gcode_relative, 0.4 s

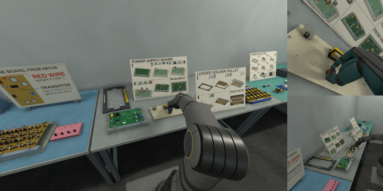R 449 -167 28, 0 0 -100, 97 -25 0, 7, tips 13 25 105, 13 53 106, 5 36 62. Base. Camera 24 136 528, 78 -21 -59, -26 -97 0

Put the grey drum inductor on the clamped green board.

G91 G1 X0.0 Y0.0 Z0.0 A0.0 B0.0 C0.0 S0.0
M100 (thumb) 0.0 4.4 -1.7
M100 (index) 0.8 -5.7 -1.4
M100 (middle) 0.1 0.0 -1.1
